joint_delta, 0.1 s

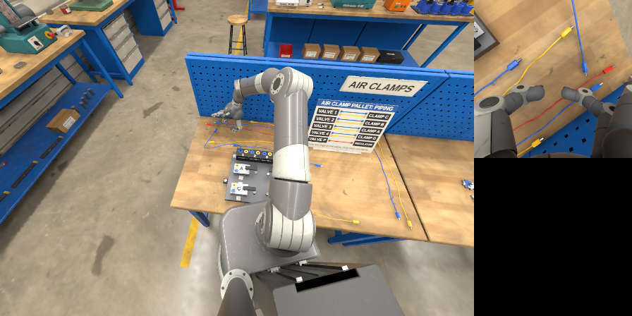R joints 19 63 29 73 -28 59 -48, 724 55 92, -2 28 -96, 81 56 15, 26, tips 0 -26 158, 30 125 157, 0 24 160, -30 125 157. Torso joints 880. Base. Camera 7 143 895, 51 -10 -85, -19 -98 0

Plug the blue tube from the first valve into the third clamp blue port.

R375509434461426460565500t500500500i500500500m500500500r500500500 B500500500
